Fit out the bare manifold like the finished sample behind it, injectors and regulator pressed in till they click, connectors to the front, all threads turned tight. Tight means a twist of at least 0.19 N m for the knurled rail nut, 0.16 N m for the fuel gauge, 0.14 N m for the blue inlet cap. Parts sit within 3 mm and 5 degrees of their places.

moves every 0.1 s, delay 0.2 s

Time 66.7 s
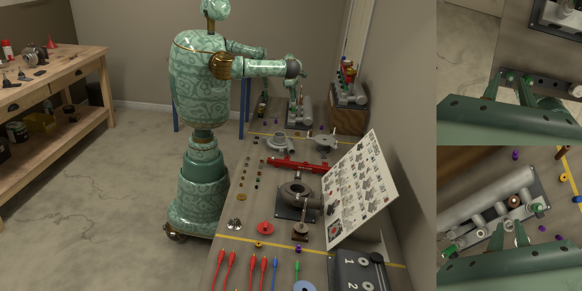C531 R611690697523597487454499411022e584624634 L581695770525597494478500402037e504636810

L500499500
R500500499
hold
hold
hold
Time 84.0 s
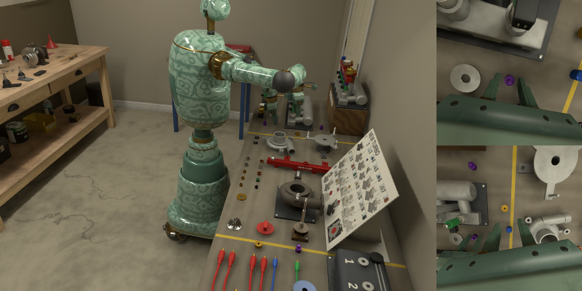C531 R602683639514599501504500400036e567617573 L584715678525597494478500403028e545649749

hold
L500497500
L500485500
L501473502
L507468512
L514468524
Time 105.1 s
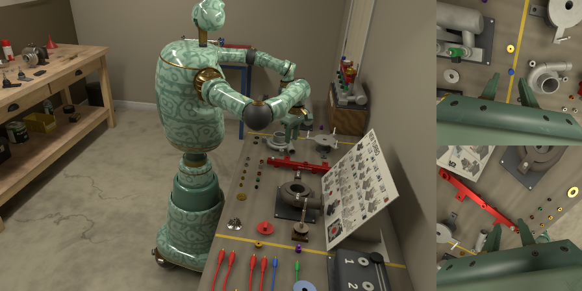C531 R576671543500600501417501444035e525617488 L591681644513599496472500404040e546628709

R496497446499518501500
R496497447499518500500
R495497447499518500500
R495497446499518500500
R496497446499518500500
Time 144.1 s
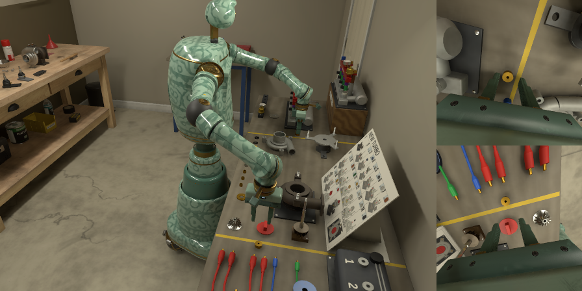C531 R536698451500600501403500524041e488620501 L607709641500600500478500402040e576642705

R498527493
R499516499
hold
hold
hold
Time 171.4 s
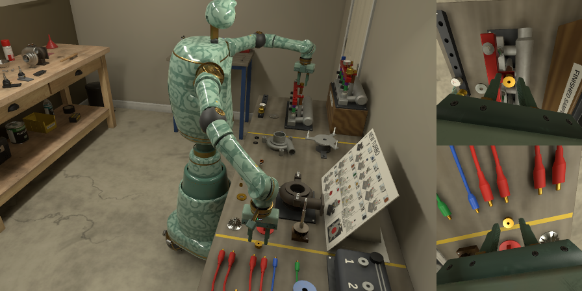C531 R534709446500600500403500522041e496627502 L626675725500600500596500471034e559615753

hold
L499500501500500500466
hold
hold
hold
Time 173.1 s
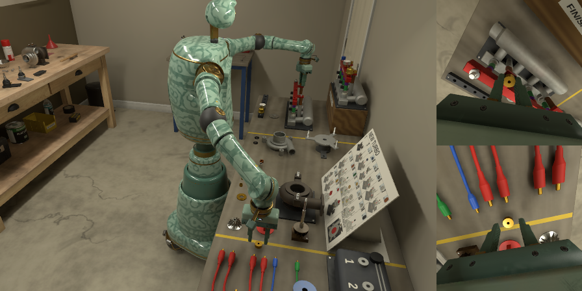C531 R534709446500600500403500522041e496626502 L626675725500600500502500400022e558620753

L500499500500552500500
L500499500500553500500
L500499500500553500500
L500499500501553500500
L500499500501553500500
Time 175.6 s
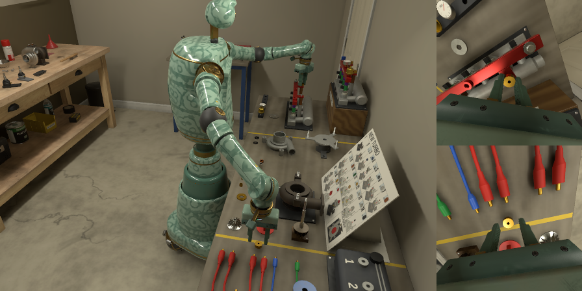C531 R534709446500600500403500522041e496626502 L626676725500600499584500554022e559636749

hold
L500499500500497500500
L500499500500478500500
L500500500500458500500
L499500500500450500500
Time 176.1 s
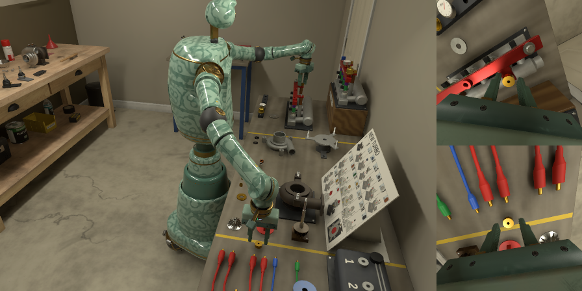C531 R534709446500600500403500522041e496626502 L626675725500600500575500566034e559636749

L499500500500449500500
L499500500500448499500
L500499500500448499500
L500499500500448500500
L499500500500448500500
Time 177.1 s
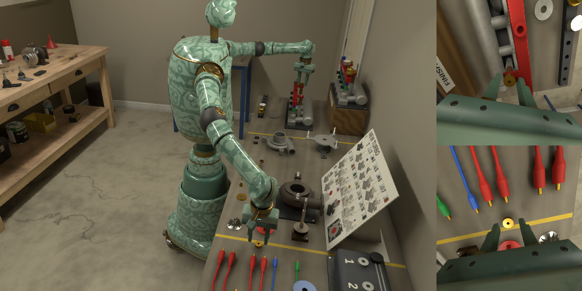C531 R534709446500600500403500522041e496626502 L627675725500600500411500546034e559628752

L500500500500448500500
L500499500500448500500
L500499500500448500500
L499499500500449500500
L499499500500449500500
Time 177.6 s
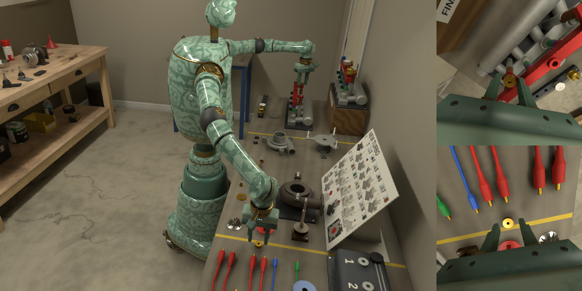C531 R534709446500600500403500522041e496626502 L627675725500600500413500451034e559623752

L499500500500448500500
L500500500500451500500
L500500500500470500500
L500499500500490499500
hold
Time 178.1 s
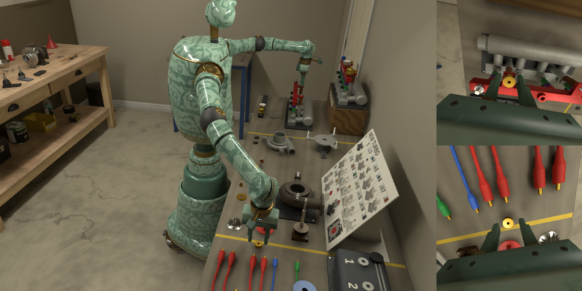C531 R534709446500600500403500522041e496626502 L627675725500600500479500402034e559620752

L499500501500500500466
hold
hold
hold
L500500500500504500500
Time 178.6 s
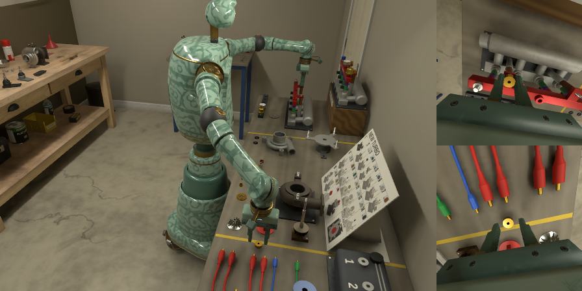C531 R534709446500600500403500522041e496626502 L626675725500600500480500402022e559621753

L500500500500522500500
L500500500500542500500
L500500501500551500500
L500500501500552500500
L500500501500552501500
L500500501500553501500
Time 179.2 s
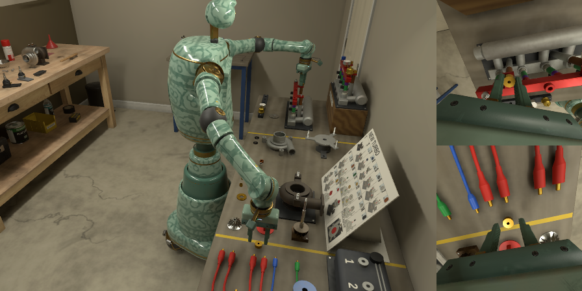C531 R534709446500600500403500522041e496626502 L626675725500600500427500432022e558623753

L500500501500553500500
L500500501500553500500e500503500
L500500501500552500500
L500500501500552500500
L500500501500553501500
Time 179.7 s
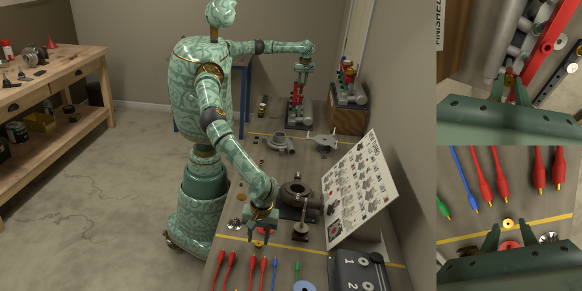C531 R534709446500600500403500522041e496626502 L626675725500600500403500525022e559626752

L501500501500553501500
L501500501500552500500
L501500501500549500500
L501500501500531500500
L501500501501512500500
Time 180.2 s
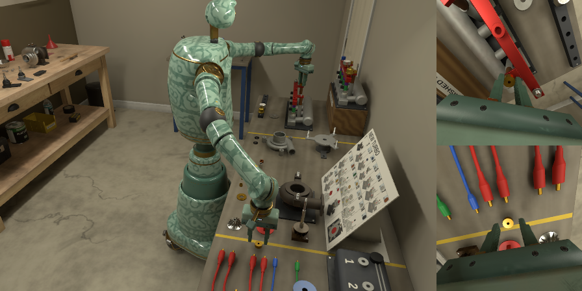C531 R534709446500600500403500522041e496626502 L626675725500600500466500594022e559630751

hold
hold
R502505502 L500499501500501499515
R503511503500499500500 L500498501
R502513502 L500498500
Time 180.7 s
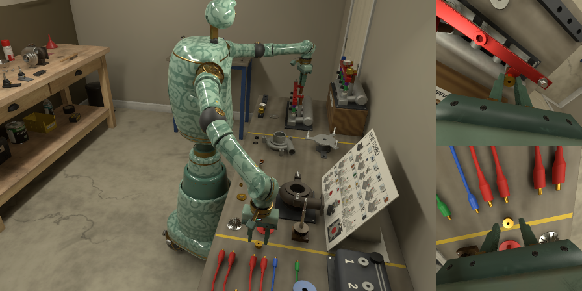C531 R534709446500600500403500522041e496627502 L626675725500600500484500599022e559631751

R501512500
R500507500
R500502501500500500460
hold
hold
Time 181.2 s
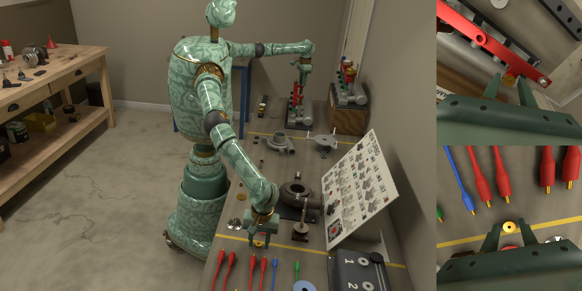C531 R535715447500600500402500521041e499630502 L626675725500600500484500599037e559631751

hold
R500497500 L500497500500500500519
R500485500 L500485500
R500471501 L498474499500497500500
R504462509501498500500 L491475493500483500500
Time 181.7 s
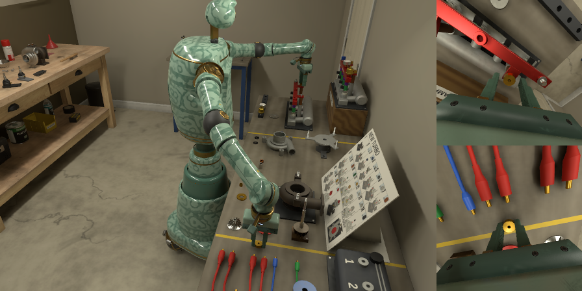C531 R535712447500600500402500522024e498628502 L627672725500600500484500599056e559629751

R509461520501495500500 L484484486500467500500
R515472533500492500500 L481495483500459500500
R520483543500490500500 L480502482500456501500
R522489546501489500500 L480504481499456501500
R523490547501489500500 L480504481499455500500
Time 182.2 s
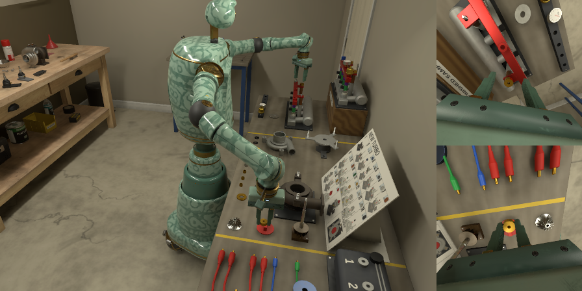C531 R541696460500600499401500511024e485619501 L619665718500600501433500574056e557623755

R522490548501489500500 L479504482500455500500
R522490548501489500500 L479504482500456500500
R522490547501489500500 L480504481499456500500
R523490548501489500500 L480504481499455500481
R522490547501489500500 L480505482500456501500
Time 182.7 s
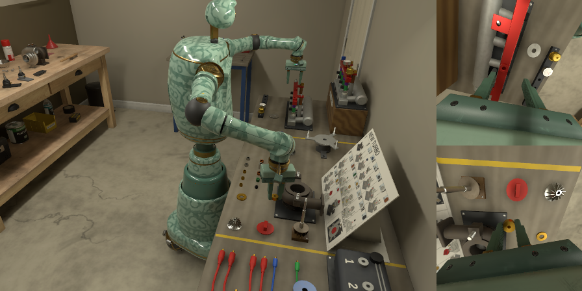C531 R554690486500600500401500490024e485618501 L608668708501600500400501499056e554619758

R522490546500489500500 L480507482500456501500
R522490547500489500500 L480510481499456500500
R522490547501489500500 L480514482499456500500
R523489547501489500500e528505502 L480521482499456501500
R522489547500489500500e532504504 L481529482500457501500
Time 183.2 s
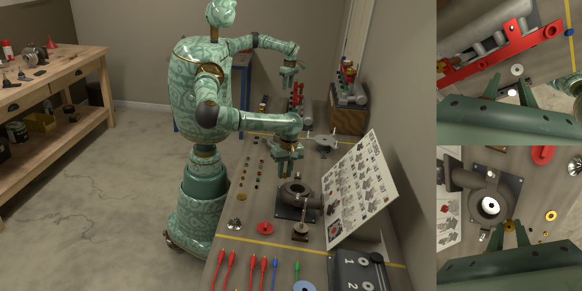C531 R566685511500600500405500469024e495621501 L597673698501600500434501425037e554617757

R522489547500489500500e534504506 L484539486500465500500
R522490547501489500500e536504508 L488545490500476500519
R522489547501489500500 L493540495499487500500
R522490546500489500500 L498531499
R522490546500489500500 L499517500
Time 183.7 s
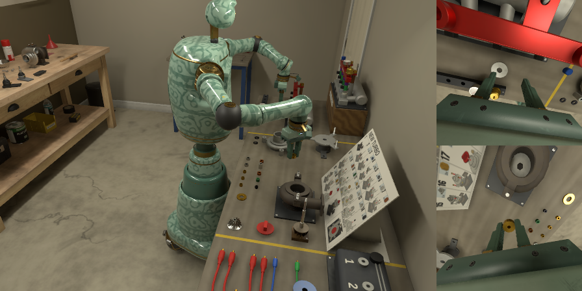C531 R578679537500600500413500450024e513623505 L590693691500600500483500401056e557624755

R522490547501489500500
R522489546501489500500
R522489546500489500500
R522489546500489499500
R522489547500489499500
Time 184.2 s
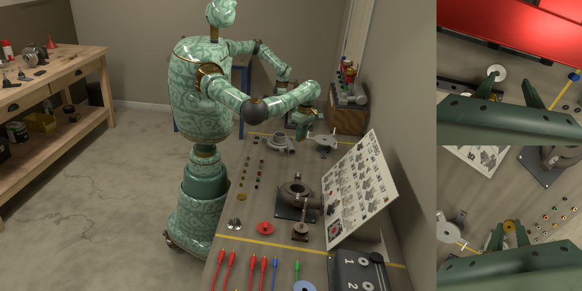C531 R591674562499600500426499433024e536623516 L589698691500600500483500401056e557626754

R522489547500489499500
R522489546501489499500
R522490546501489500500
R522489546500489500500
R522489547500489499500e525494544
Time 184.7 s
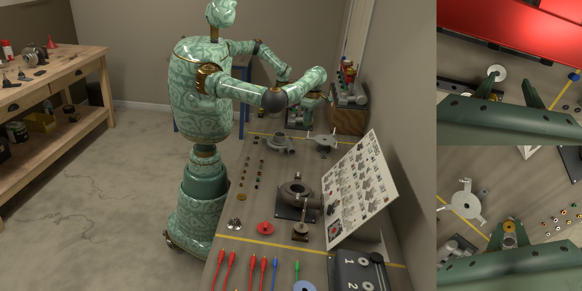C531 R603668588499600500441499419024e554619535 L590698691500600500483500401056e557626754

R522490547501489499500e522495546
R522494546501489499500e519495548
R521500543500490499500e515497548
R514511528500494499500
R506520513500497499500
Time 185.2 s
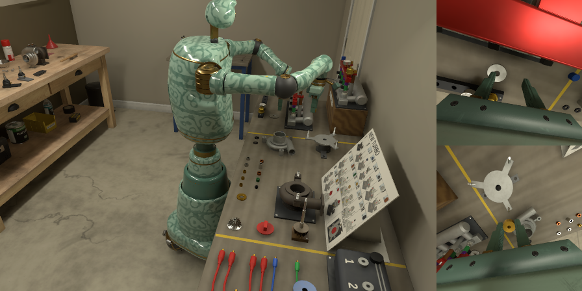C531 R615665613499600500459499409024e566615561 L590698691500600500483500401056e557626754

R502516503
hold
R499500499501500500500
hold
hold
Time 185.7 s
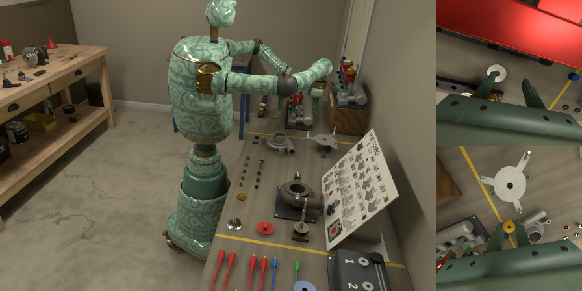C531 R617671617500600500461500408024e567619564 L590698691500600500483500401056e556626754

R500499500
hold
B500503504
B500513515
B500526530
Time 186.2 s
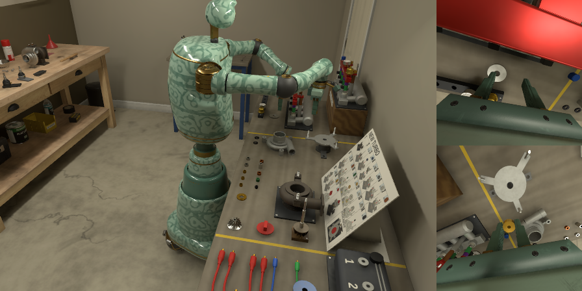C531 R617671617500600500462500408024e567619565 L589698692500600500484500401056e556626755

B499536541
L500501505 B499540546
B499537543
B499529534
B499517519
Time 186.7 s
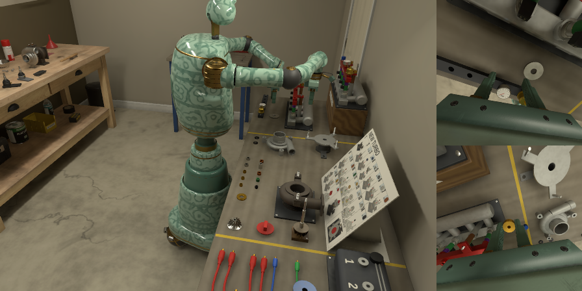C531 R619671656500600500475499403024e578619596 L582698726500600499498499400056e540626782

hold
R500500496
hold
hold
hold
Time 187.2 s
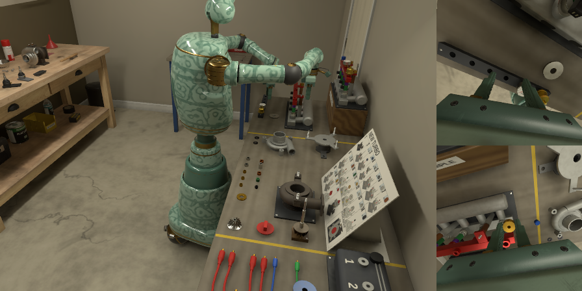C531 R619671663500600500478500402024e579619603 L579698732500600500501500400056e535626788

hold
hold
R499493506500497500500 L496496495500491500500
R498488515500493500500 L492494491500481500500
R497487524500489500500 L489497486500470500500
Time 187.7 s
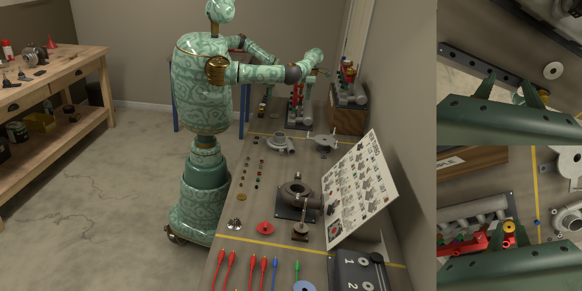C531 R619670665499600500480500402024e579618604 L578697732500600500507500400056e535626788

R497489531500486500500 L486502482500462500500
R497490534500485499500 L484505480500459500500
R496491534501485499500 L484506480500459500500
R497496527501488499500 L487508484500467500500
R498501517500491500500 L491509489500477500500
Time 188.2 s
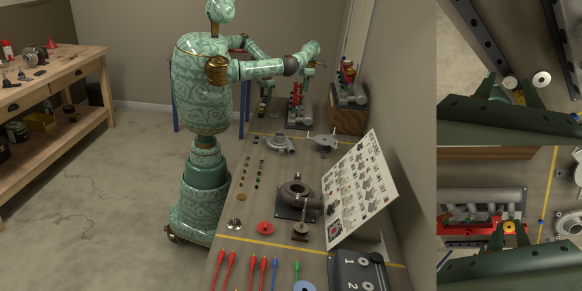C531 R617664681500600500505500400024e577613621 L571699722500600500568500426056e539625785

R499503508 L495506494500488500500
L498502498500496500500
hold
hold
R500499500 L500499500
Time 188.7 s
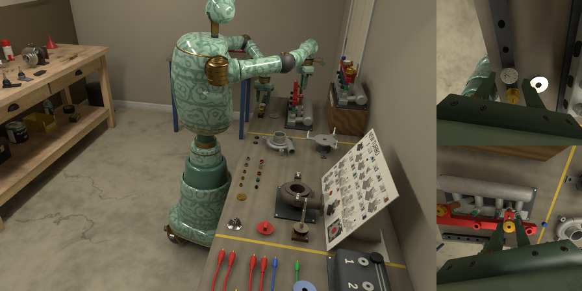C531 R617665686500600500513500401024e576613626 L569701719500600500582500443056e541626784

hold
R499504500
R498512499
R498516499
R499515499
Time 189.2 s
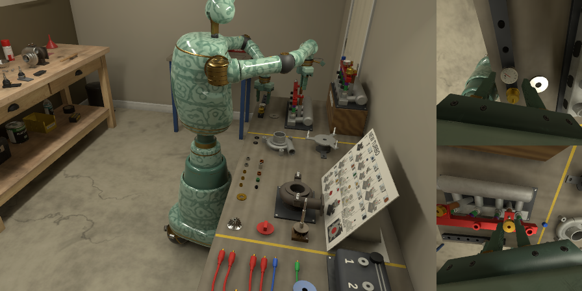C531 R617667686500600500513500401024e576614626 L569701720500600500582500443056e541626784

R499514500
R499513500
R499510500
hold
hold
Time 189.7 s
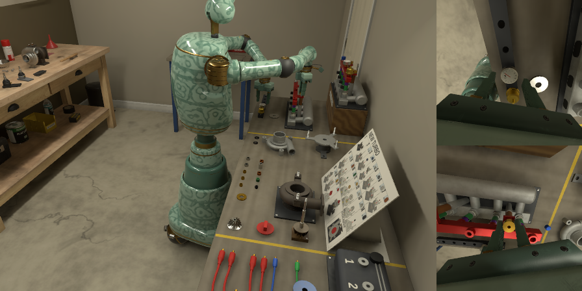C531 R617674686500600500513500401023e576619626 L569701720500600500582500443056e541626784

hold
R501502500500523499500e500507499
R501502500500546499500
R501502500500555500500
R501502500500556500500
R501502500500556499500
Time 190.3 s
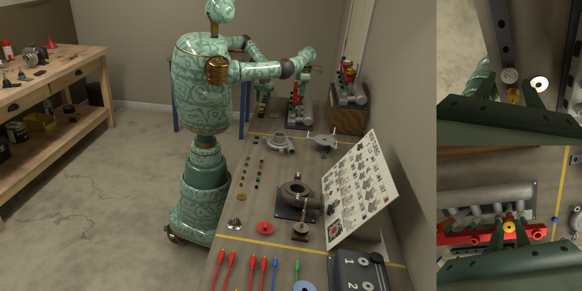C531 R617674686500600500470500405023e576621626 L569701720500600500582500443056e541626784

R501502500500556499500e500510502
R501501500500557499500
R501501500500557500500
R501501500500556500500
R501501500500556499500e500500500
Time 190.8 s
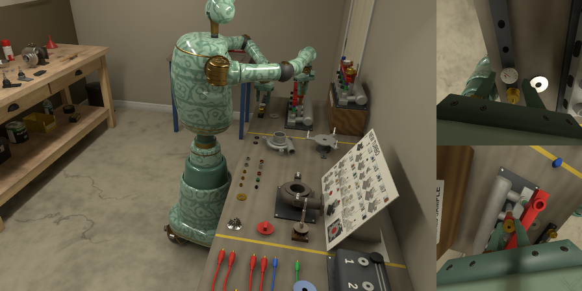C531 R617675686500600500402500478023e576624626 L569701720500600500582500443056e541626784

R501501500500557499500
R501501499500556500500
R501501499499556500500e499500500
R501500499499556499500
R501500499499556499500e500499500
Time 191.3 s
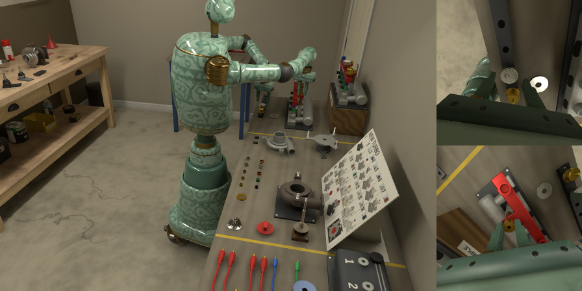C531 R617675686500600500432500573023e576625627 L569701720500600500582500443056e541626784

R501500499500556500500
R500500499500556499500e501499499
R500500499499556499500
R500500499499555500500e500499501
R500500500500555500500
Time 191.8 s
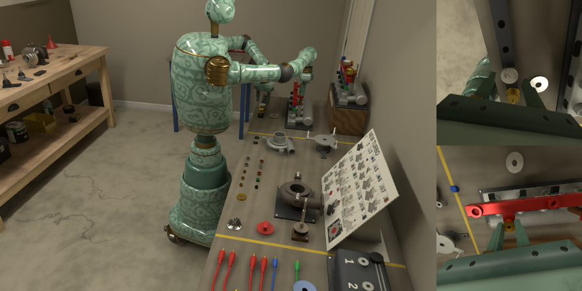C531 R617675685500600500530500595023e576625626 L569701720500600500582500443056e541626784

R500501500500556500500e501498501
R500501500499556500500
R500501500499556500500
R500501500500556500500e501501501
R500501500500555500500
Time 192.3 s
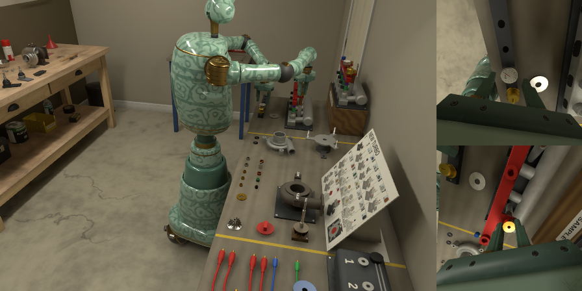C531 R617675685500600500598500522023e576625626 L569701719500600500582500443056e541626784

R500501500500555500500
R500501500500556500500
R500501500500552500500
R501501500500532500500
R501501500500511500500
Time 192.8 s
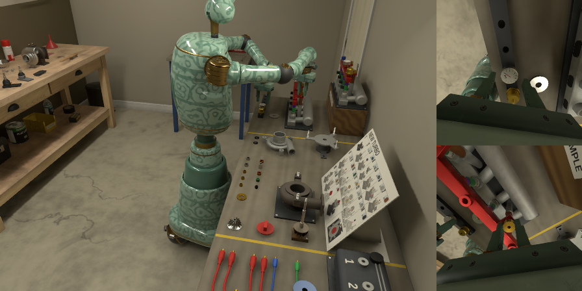C531 R617675685500600500568500427023e575627626 L569701720500600500582500443056e541626784

hold
hold
R501501500500500499511
hold
R500500500
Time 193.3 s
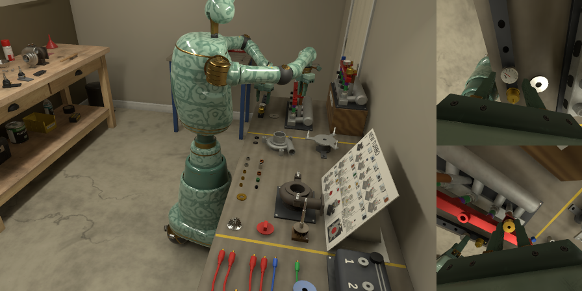C531 R617675685500600500553501415026e575627626 L569701720500600500582500443056e541626784

hold
R499499500500488500500
R500500500500467500500
R500500500500453501500
R500499500500449501500
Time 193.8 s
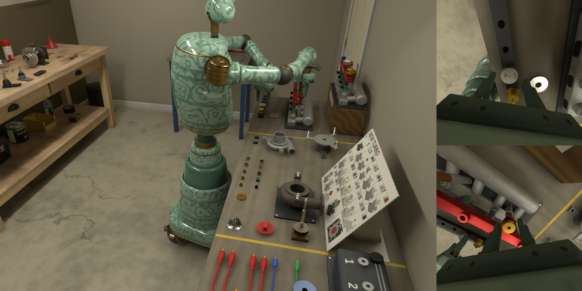C531 R617675685500600500564500423034e576627626 L569701720500600500582500443056e541626784

R500499500500448500500
R500499500500448500500
R500499500500448500500
R499500500501448500500
R499499499501448500500
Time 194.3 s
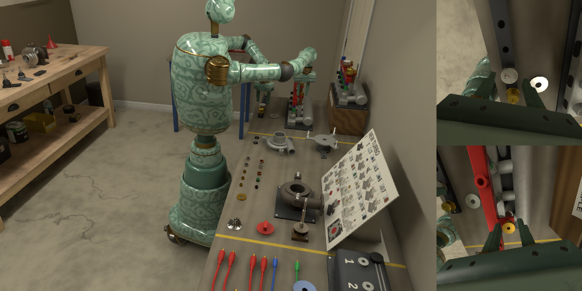C531 R617675686500600500600501509034e576622626 L569701720500600500582500443056e541626784

R500499499500448500500
R500500500500449500500
R499500501500449500500
R499499500500448500500
R500499499500448500500
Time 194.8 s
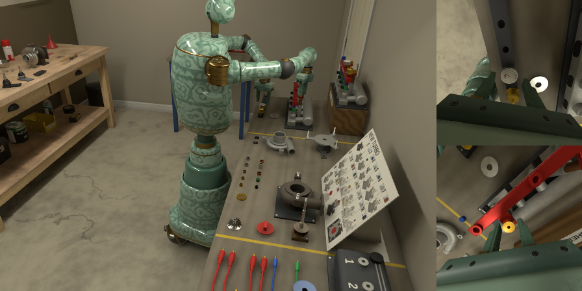C531 R617675685500600500548500588034e576619626 L569701720500600500582500443056e541626784

R500499499500448500500
R500500500500448500500
R499500500500448501500e499499499
R499499500500448501500
R500499500501448500500
